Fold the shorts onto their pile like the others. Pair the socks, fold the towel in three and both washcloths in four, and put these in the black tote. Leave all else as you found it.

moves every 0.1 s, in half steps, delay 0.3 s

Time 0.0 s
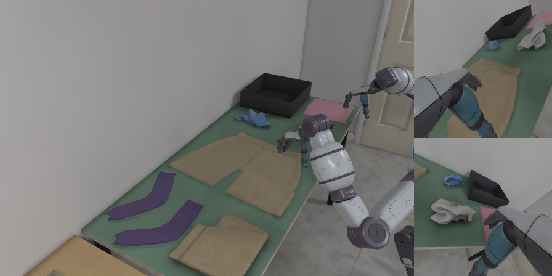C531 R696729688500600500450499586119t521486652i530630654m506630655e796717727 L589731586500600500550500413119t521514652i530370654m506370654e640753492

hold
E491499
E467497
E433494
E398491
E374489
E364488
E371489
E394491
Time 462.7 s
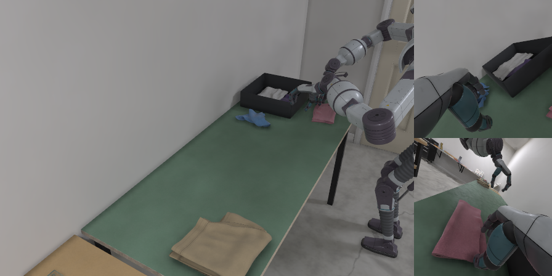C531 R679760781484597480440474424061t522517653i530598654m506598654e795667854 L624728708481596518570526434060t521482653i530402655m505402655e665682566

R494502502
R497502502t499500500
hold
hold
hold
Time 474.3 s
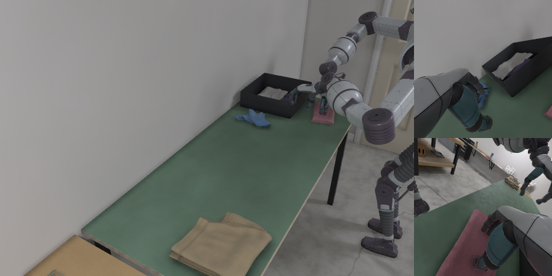C531 R678761755500600498464498407067t521514654i530601654m506601654e759653847 L624728708482597518570526434060t521483653i530402654m506402655e665682566

Rt500501499
R500502500
hold
R500504500
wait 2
Rt500501501
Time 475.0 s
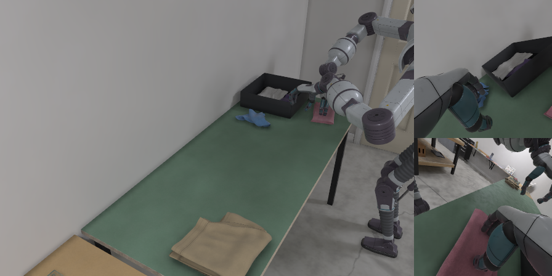C531 R678761755500600498464498407066t521515653i530601654m506601654e759654847 L624728709482597518570526434060t521483653i530402654m506402655e665682566

Ri500500501
hold
R500502500
R500504500
hold
R500504500
hold
Ri500500499
hold
Rt500503500i500497500m500497500
R500504500t500505500i500495500m500495500
hold
Ri500495500m500495500
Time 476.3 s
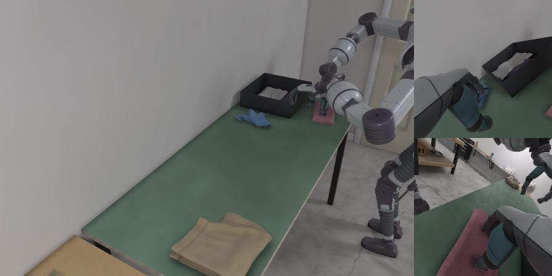C531 R678762755500600498464498407066t521515654i530601654m506601654e759654847 L624728708482597518570526434060t521483653i530402654m506402655e665682566

Rt500504500i500495500m500495500
Rt500504500i500495500m500495500
Rt500504500i500495500m500495500
Rt500505500i500495500m500495500
Rt500505500i500495500m500495500
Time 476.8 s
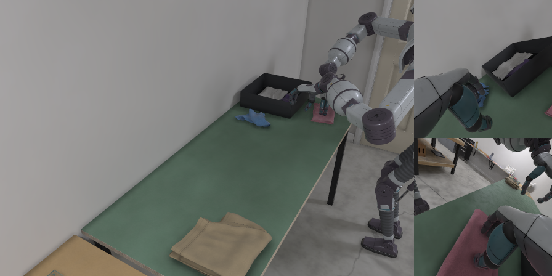C531 R678762755500600498464498407056t521518654i530595655m506594654e759654847 L624728708482597518570526434060t521483653i530402654m506402655e665682566

Rt500506500i500495500m500495500
Rt500506499i500495500m500495500
Rt500506499i500495500m500495500
Rt500506500i500495500m500495500
Ri500495500m500495500
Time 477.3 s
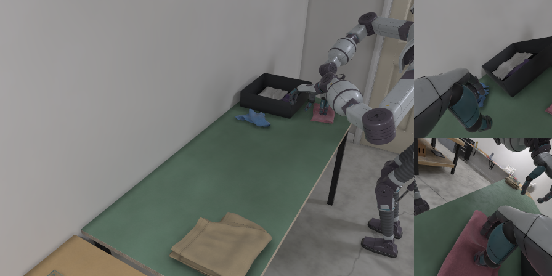C531 R678762755500600498464498407045t521523654i530588655m506587654e759654847 L624728708482597518570526434060t521483653i530402654m506402655e665682566

Rt500505500i500494500m500495500
Rt500506500i500494500m500495500
Rt500507500i500494500m500495500
Ri500494500m500495500
Rt500506500i500494500m500495500
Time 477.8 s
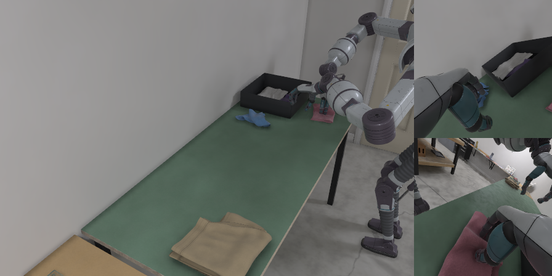C531 R678762755500600498464498407032t521529654i530581655m506580654e759654847 L624728708482597518570526434060t521483653i530402654m506402655e665682566

Rt500507499i500493499m500495500
Rt500507499i500493499m500495500
Rt500507500i500493500m500495500
Ri500494500m500495500
Rt501507500i500493500m500494500
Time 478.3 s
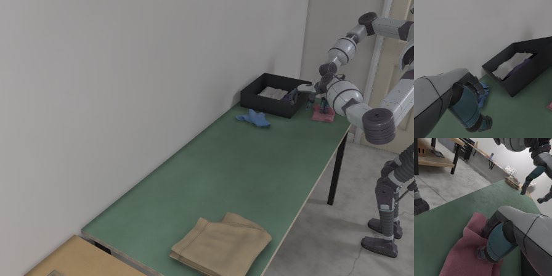C531 R678762755500600498464498407017t521536654i530573655m506573655e759654847 L624728708482597518570526434060t521483653i530402654m506402655e665682566

Rt501502499i500491499m500494500
Ri500491498m500494499
Ri500496498m500493499
Rt501513497i500492497m500497498
Rt502527492i499484494m501494496
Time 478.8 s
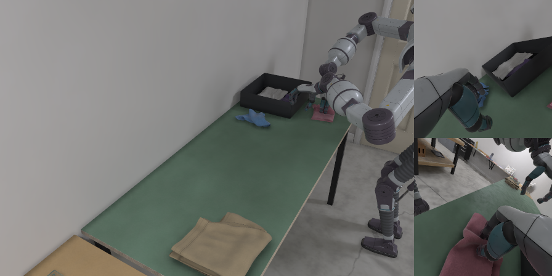C531 R678761755499600498464498407010t521538654i530567656m506567656e759654847 L624728708482597518570526434060t521483653i530402654m506402655e665682566

Rt504539486i498476490m501490494
Rt505540484i498475488m501488494
Ri498475488
Rt505538484m501488494
Rt505538484i498475488
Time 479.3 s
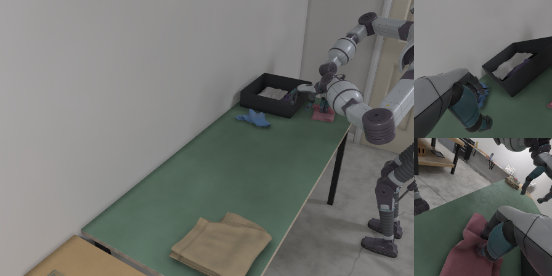C531 R678762755500600498464498407002t521542653i531563655m506564654e759654847 L624728709482597518570526434060t521483653i530402654m506402655e665682566

Rt505538484i499474488
Rm502488494
Rt505539483
Rm501487493
hold
R498504501
R498498501m503488494
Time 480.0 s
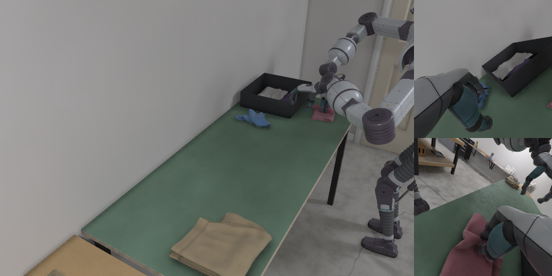C531 R678761755500600498464498407000t521542654i529562655m507563654e759654847 L624728708482597518570526434060t521483653i530402654m506402655e665682566

R498488501t506540483
R500476500
R500464500m500488493e504472502
R500456500500502500500e507468503
R497452499500504500500e510468505
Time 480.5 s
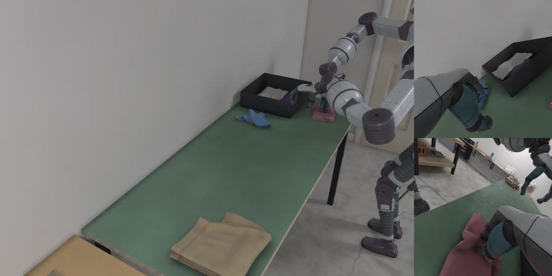C531 R678761755500600498464498407000t521542654i529562655m507563654e759654847 L624728708482597518570526434060t521483653i530402654m506402655e665682566

R500454500498504501500e516476506
R498450501497506502500e520474508
R497448502497506502500e519474507
R498452501497506499500e516476506
R497450502497506499500e519476507
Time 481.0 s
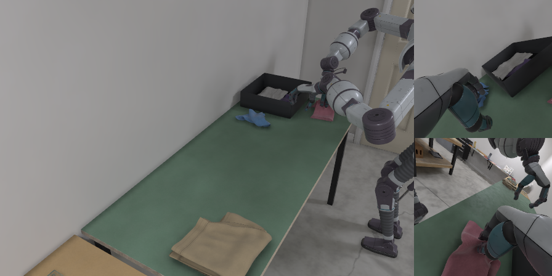C531 R678750755499600498462498408000t521543654i529562655m505563654e761647848 L624728708482597518570525434060t521483653i530402654m506402655e665682566

R497452502496506501500e518478505
R497454502497506502500
R498460504497506502500
R498468504
R497478502
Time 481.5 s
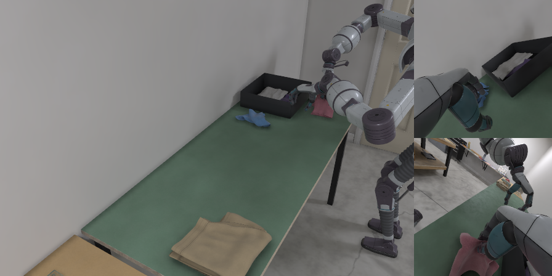C531 R677738755498600495457495410000t520543653i529562655m505563654e766641849 L624728708482597518570526434060t521483653i530402654m506402655e665682566

R497488499500502500500
hold
hold
hold
hold
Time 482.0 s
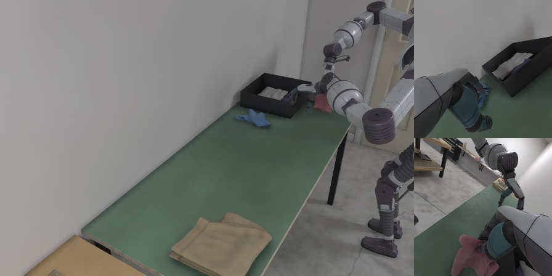C531 R676730756497600494454493411000t520543653i529562655m505563654e769638850 L624728709482597518570526434060t521483653i530402654m506402655e665682566

hold
hold
hold
hold
hold
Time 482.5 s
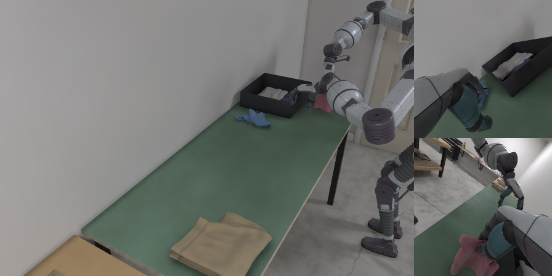C531 R676730756497600494454493411000t520543653i529562655m505563654e769637850 L624728709482597518570526434060t521483653i530402654m506402655e665682566

hold
hold
hold
hold
hold
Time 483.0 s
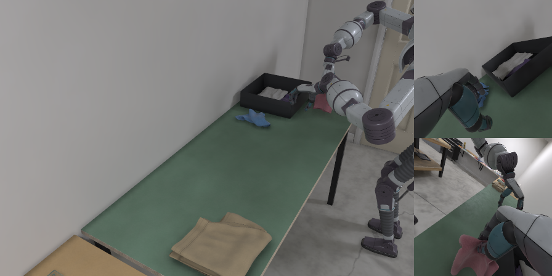C531 R676730756497600494454493411000t520543653i529562655m505563654e769637850 L624728709482597518570526434060t521483653i530402654m506402655e665682566

hold
R497488502498500501500
R493474504
R487456509497502502500e511488502
R481444510494504502500e510484501
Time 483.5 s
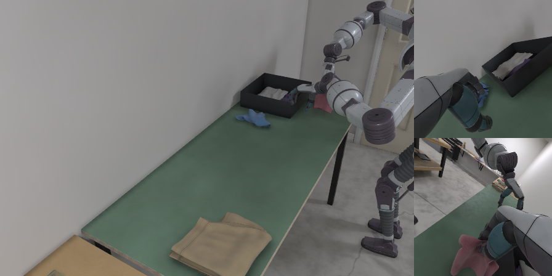C531 R676730756497600494454493411000t520543653i529562655m505563654e769637850 L624728709482597518570526434060t521483653i530402654m506402655e665682566

R473436513492504503500e510486501
R468434514493504504500
R465442516493504504500
R462448518493504504500
R460460519492504503500
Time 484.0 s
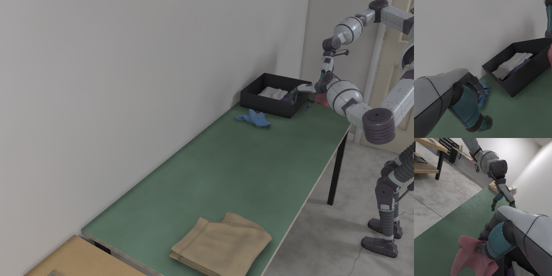C531 R672719758495599490453489413000t520543653i529562655m505563654e771635851 L624728708482597518570526434060t521483653i530402654m506402655e665682566

R457470519492504503500e489506498
R453480519493504504500e486508497
R449486521494502506500e483512497
R445488522495502503500
R440492525495502503500
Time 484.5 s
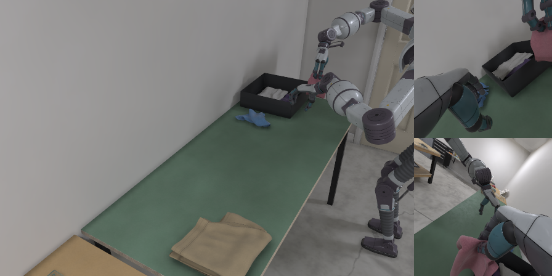C531 R662707762492599485450483415000t520543653i529562655m505563654e771635851 L624728709482597518570526434060t521483653i530402654m506402655e665682566

R435490526493504504500
R434492527493504504500e467522490
R434494527493504504500e466518489
R431494526494502506500e461520485
R431496526494504506500e461524485
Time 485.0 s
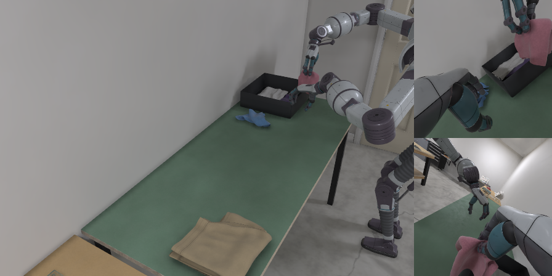C531 R648704767488597480449477417000t520543653i529562655m505563654e765640849 L624728708482597518570526434060t521483653i530402654m506402655e665682566

R431498526494504506500e460524483
R434502527493504504500e460528483
R434498527494502506500e459528481
R434504527494502506500e454532477
R430506529494500506500e451532472
